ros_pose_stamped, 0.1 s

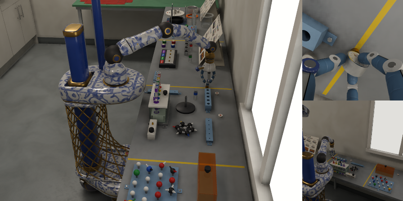R 621 246 54, -1 0 -100, -5 100 0, 23, tips 0 -20 147, 16 9 147, -18 10 147. Base. Camera 508 -1701 1173, -11 83 -55, 99 13 -1
pose: {position: {x: 0.6214, y: 0.2462, z: 0.0538}, orientation: {x: 0.027, y: -1.000, z: 0.001, w: 0.004}}
gripper: {position: 0.0233}
thumb: {thumb_x: 0.0000, thumb_y: -0.0201, thumb_z: 0.1466}
index: {index_x: 0.0165, index_y: 0.0087, index_z: 0.1469}
middle: {middle_x: -0.0177, middle_y: 0.0097, middle_z: 0.1467}
base: {forward: 0.0000, left: 0.0000, turn_left: 0.000}

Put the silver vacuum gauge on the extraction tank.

pose: {position: {x: 0.6215, y: 0.2462, z: 0.0539}, orientation: {x: 0.027, y: -1.000, z: 0.001, w: 0.004}}
gripper: {position: 0.0071}
thumb: {thumb_x: 0.0000, thumb_y: -0.0092, thumb_z: 0.1419}
index: {index_x: 0.0028, index_y: 0.0019, index_z: 0.1396}
middle: {middle_x: -0.0040, middle_y: 0.0029, middle_z: 0.1404}
base: {forward: 0.0001, left: 0.0002, turn_left: 0.000}
